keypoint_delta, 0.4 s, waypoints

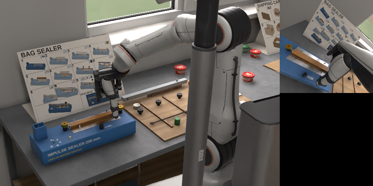R -121 773 1363, 0 100 0, -51 0 86, 83, tips 22 -5 177, 21 137 180, 9 61 106, -14 57 94, -30 55 84. Base. Camera 887, 0 47 88, 100 -1 0

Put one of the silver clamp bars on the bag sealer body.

R575503552468501512522500487t500518500i500486499m500500500r500500500l500501500 B500500500
